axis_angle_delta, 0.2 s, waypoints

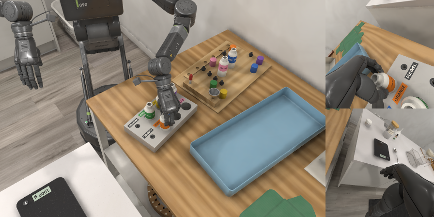R 519 -221 316, 0 0 -100, 100 0 0, 96, tips 15 -12 123, 21 106 124, 4 106 125, -13 107 122, -28 104 102. L 654 223 100, 0 -1 -100, -98 -17 0, 38, tips 15 -19 125, 24 -72 126, 6 -72 125, -10 -43 56, -22 -42 51. Base. Camera 1396 43 1081, -62 14 -77, 22 98 0

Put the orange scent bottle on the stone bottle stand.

right position: 0.0 0.0 0.0; rotation: 0.07 -0.99 0.11 0.1
left position: 0.0 0.0 -0.5; rotation: 0.90 0.43 -0.02 0.6; gripper: 2.3; thumb: 0.1 -0.9 -0.2; index: 0.0 0.5 -0.1; middle: -0.1 0.4 -0.1; ring: 0.0 0.0 0.0; little: 0.1 0.1 0.1
base: 0.0 0.0 0.0
